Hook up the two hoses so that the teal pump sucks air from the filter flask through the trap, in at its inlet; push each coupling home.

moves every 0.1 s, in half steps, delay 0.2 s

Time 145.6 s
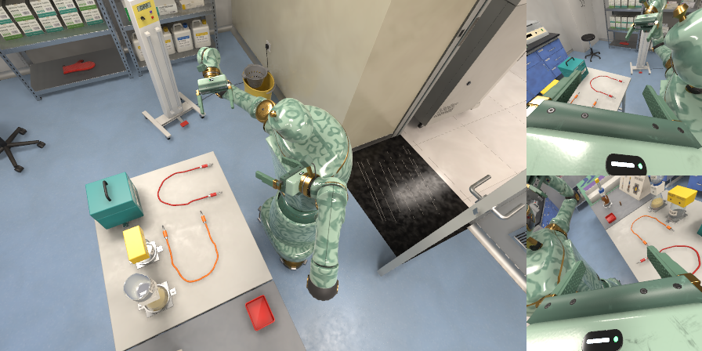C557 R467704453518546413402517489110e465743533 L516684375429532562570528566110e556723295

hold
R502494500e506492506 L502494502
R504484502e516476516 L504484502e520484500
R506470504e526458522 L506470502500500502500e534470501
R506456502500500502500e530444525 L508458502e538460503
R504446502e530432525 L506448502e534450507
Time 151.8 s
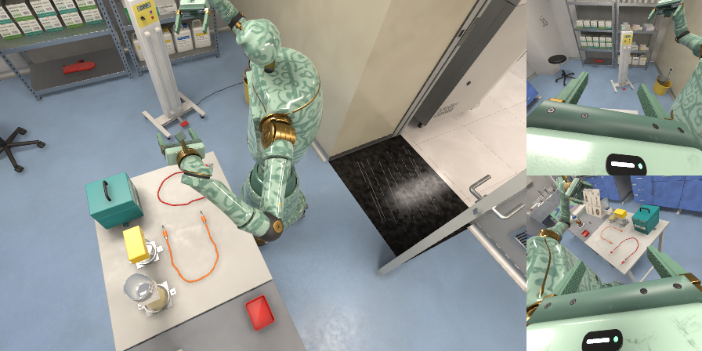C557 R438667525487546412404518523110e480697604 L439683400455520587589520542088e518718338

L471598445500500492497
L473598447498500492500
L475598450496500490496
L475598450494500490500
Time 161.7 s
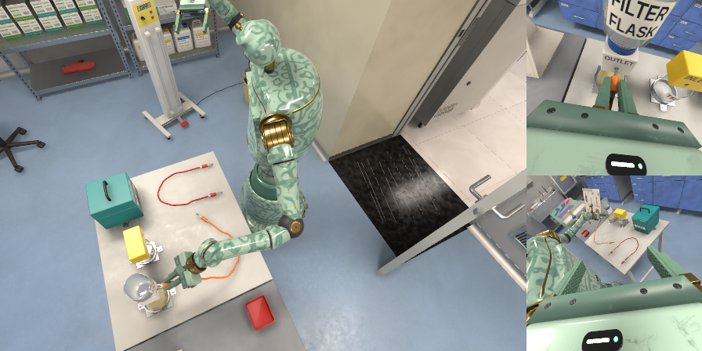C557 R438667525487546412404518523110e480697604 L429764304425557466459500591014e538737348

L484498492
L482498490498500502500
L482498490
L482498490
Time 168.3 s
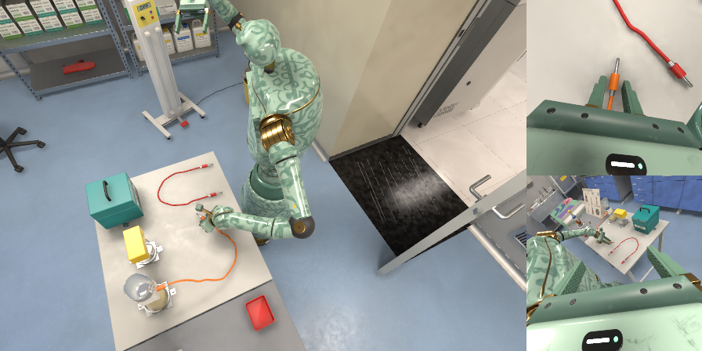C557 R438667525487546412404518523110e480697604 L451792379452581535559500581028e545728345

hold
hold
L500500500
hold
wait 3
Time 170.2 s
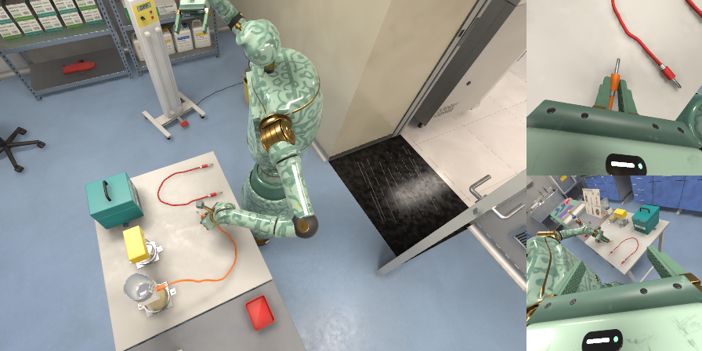C557 R438667525487546412404518523110e480697604 L453783379449581530552500586015e550725345

L491436466500462500500
L483444458500462500500
L471454449500462500500
L463464443500462500500
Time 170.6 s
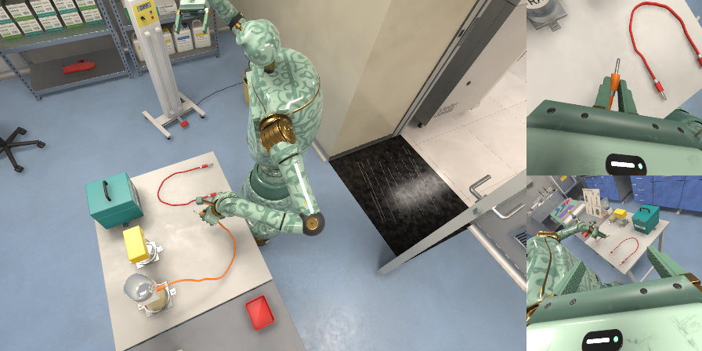C557 R438667525487546412404518523110e480697604 L452769373443581516527500596015e553725346

L459476439500462500500
L455486441500462500500
L451492445500462500500
L449496447498462500500
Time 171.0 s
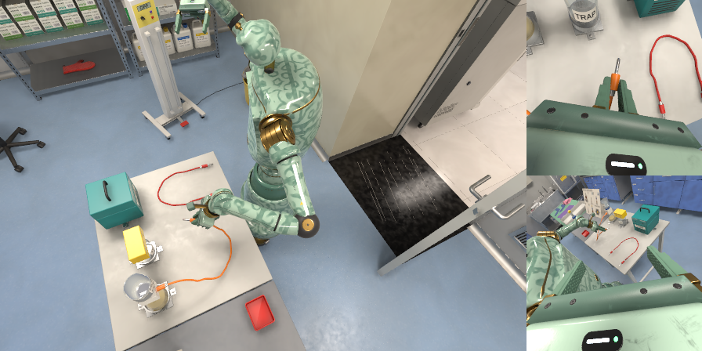C557 R438667525487546412404518523110e480697604 L444763362441581500500500600015e544724342

L447500449498462500500
L447504451498464502500
L451506457500470502500
L455506467500476500500
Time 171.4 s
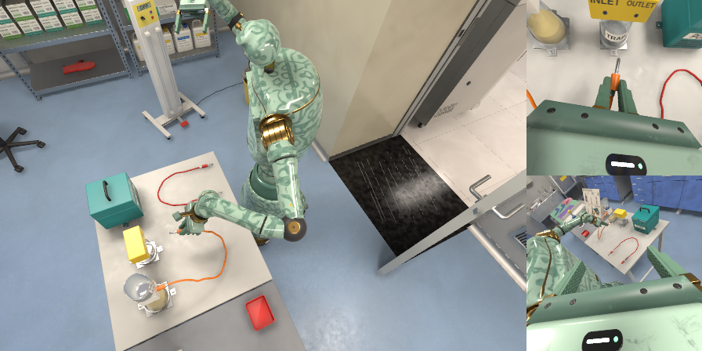C557 R438667525487546412404518523110e480697604 L433763351444581484473500596015e531720339

L458506477500486500500
L466506483
L480504492
hold
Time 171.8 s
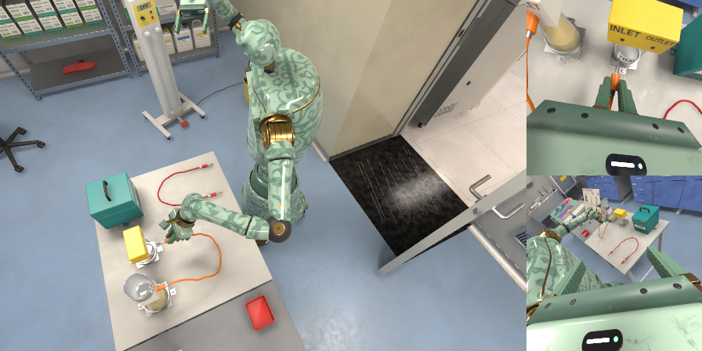C557 R438667525487546412404518523110e480697604 L422764344447581476459500591015e522725340

L500500502500500500500
hold
L500500500
L492500494
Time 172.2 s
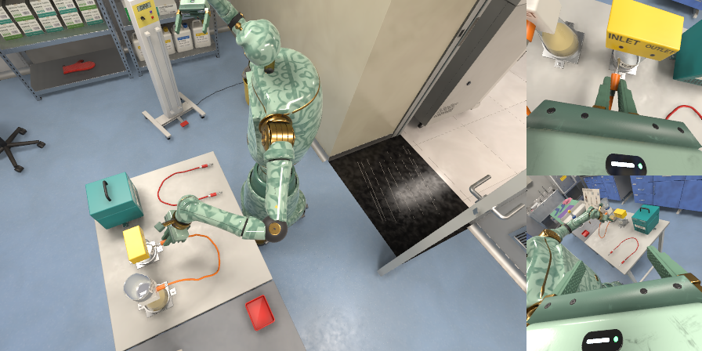C557 R438667525487546412404518523110e480697604 L421765344446581476459500591015e521725341

L482500490
L478500492
L480500494e484500502
L484498494e488494500
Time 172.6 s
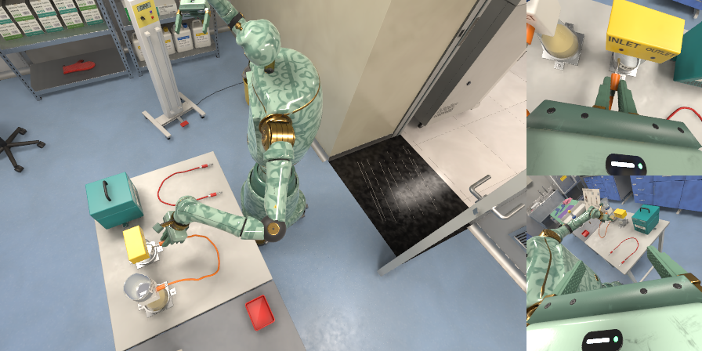C557 R438667525487546412404518523110e480697604 L419765342447581476459500591015e518727341

L488498492e490494498
L490500494e490498500
L490500494
L492498496
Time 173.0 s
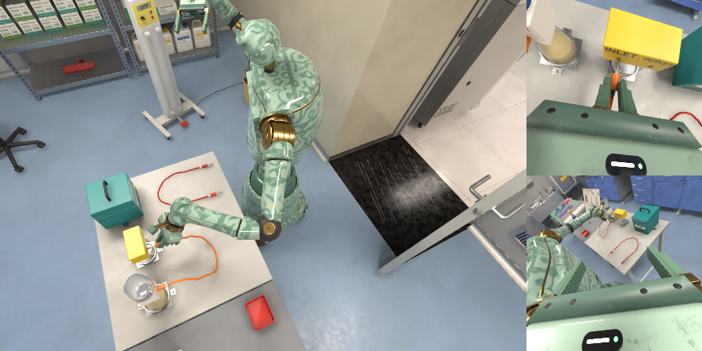C557 R438667525487546412404518523110e480697604 L415765341446581476459500591015e516726341

hold
hold
hold
L494500498
L488500494
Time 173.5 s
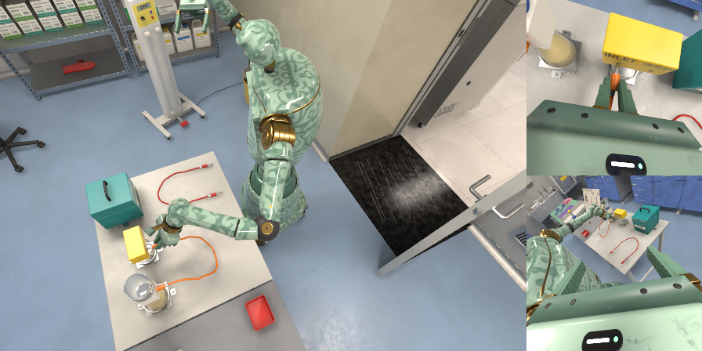C557 R438667525487546412404518523110e480697604 L414765340446581476459500591015e515726342

L484500492
L482500490e486498502
L482500492e486494500
L482500490e488494500
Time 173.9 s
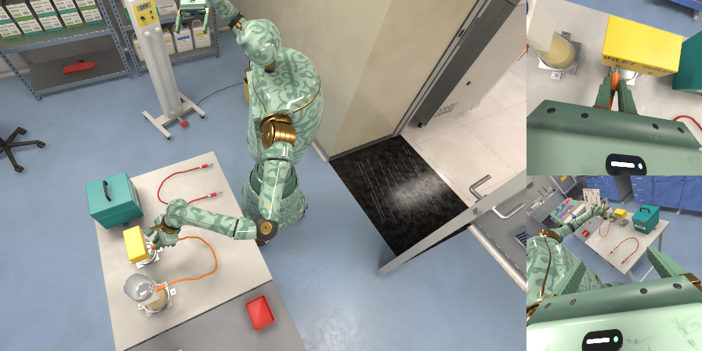C557 R438667525487546412404518523110e480697604 L412765339447581476459500591015e512726342

L480500488e488498502
L478500488498500504500
L482500490
L486500492
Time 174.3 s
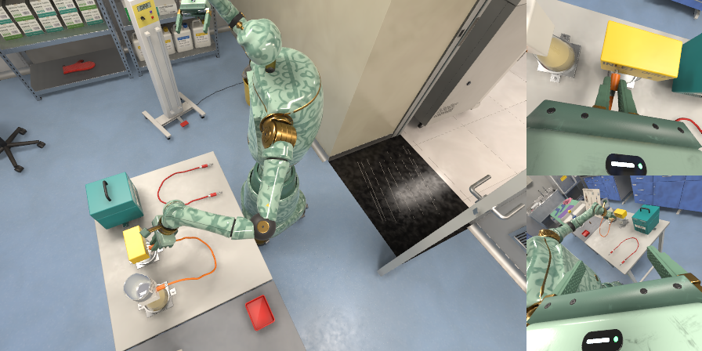C557 R438667525487546412404517523110e480697604 L410765338447582476459500591015e510725342

hold
hold
L488500492
hold
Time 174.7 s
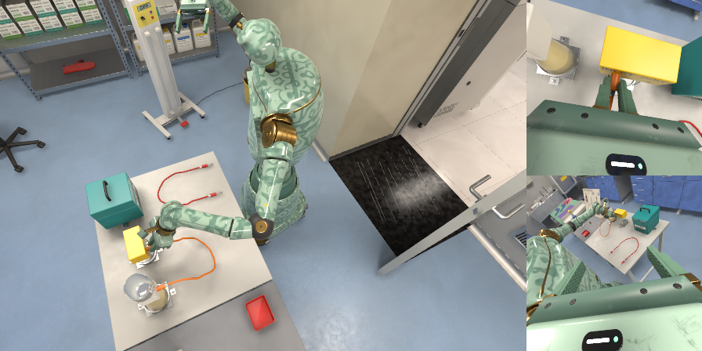C557 R438667525487545412404517523110e480697604 L409765338447582476459500591015e509726342

hold
L496500496
L502500500
L504500502
hold
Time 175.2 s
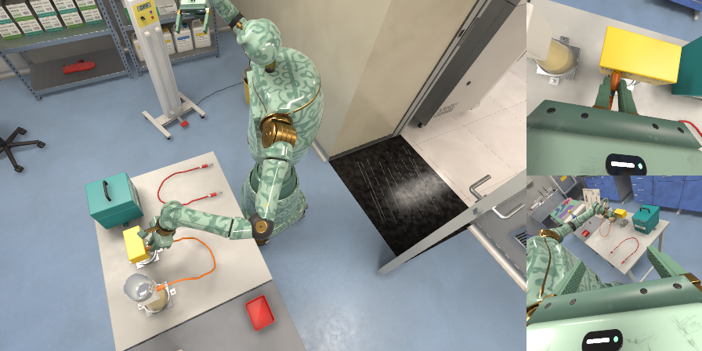C557 R438667525487546412404518523110e480697604 L409765338447581476459500591015e510725342

hold
L502500502500500500526
hold
L502498500
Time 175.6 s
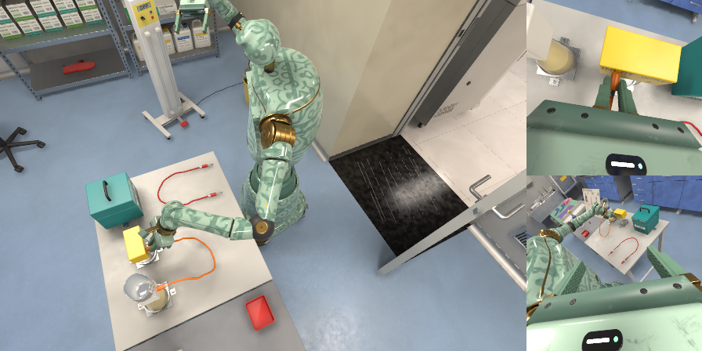C557 R438667525487546412404518523110e480697604 L409765338446581476459500591017e510725342

hold
hold
hold
L512484504
L524464508500500502500
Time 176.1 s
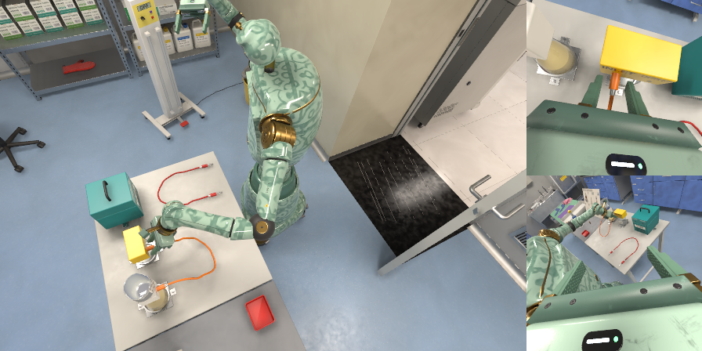C557 R438667525487546412404518523110e480697604 L409765338446581476459500591041e511725342

L538442509496500510500
L546432507492500516500
L542438503492500516500
L534452495494500514500e548420479
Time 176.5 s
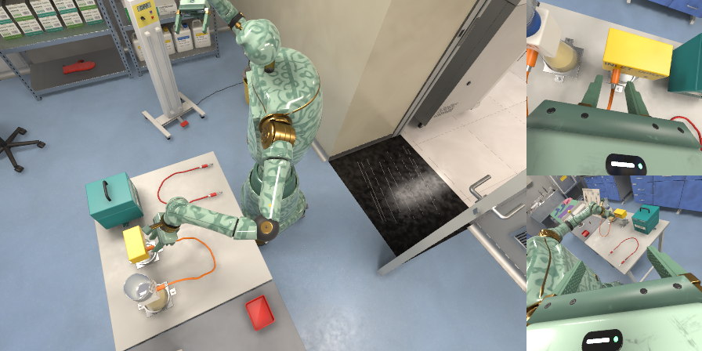C557 R438667525487546412404518523110e480697604 L416755339441576473459500591041e519717338

L528460489494500514500e538374479
L524460490492502516500
L530456487492502516500e508306510
L545452473492502518500e532362523
